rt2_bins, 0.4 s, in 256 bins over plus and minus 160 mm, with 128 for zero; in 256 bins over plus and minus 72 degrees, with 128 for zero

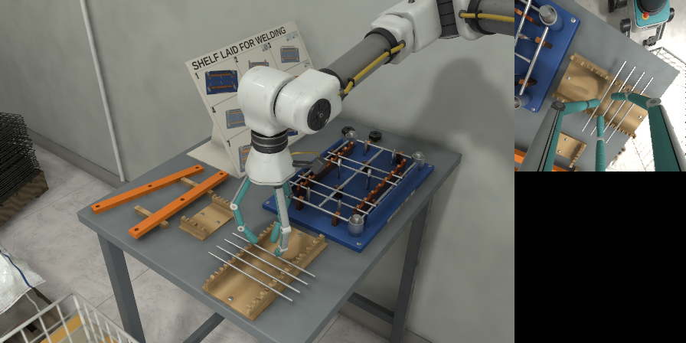R 426 -430 56, 0 0 -100, 67 74 0, 33, tips 0 -7 200, 27 15 200, -27 16 199. Base. Camera 468 233 640, -3 -84 -55, -100 5 -3

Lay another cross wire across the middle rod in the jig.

0 129 128 117 128 128 128 207 128 128 128 128 128 128 128 128 128 128 128 128
